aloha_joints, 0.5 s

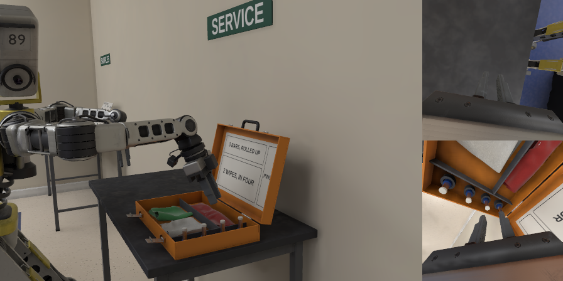R joints 100 71 -100 91 -104 74 -114, 512 -460 130, 34 -18 -92, 68 73 10, 28. L joints 95 64 -98 106 -73 72 -53, 426 226 107, 1 -37 -93, -100 3 -2, 19. Torso joints 356. Base. Camera 64 -1391 450, 42 89 -16, 90 -43 -3
[1.654, 1.117, -1.703, 1.858, -1.267, 1.250, -0.919, 0.17, 1.737, 1.244, -1.740, 1.583, -1.817, 1.299, -1.994, 0.25, 0.356, 0.000, 0.000, 0.000]

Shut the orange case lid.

[1.654, 1.118, -1.703, 1.860, -1.268, 1.250, -0.918, 0.17, 1.759, 1.269, -1.698, 1.607, -1.768, 1.301, -1.935, 0.25, 0.356, 0.000, 0.000, 0.000]
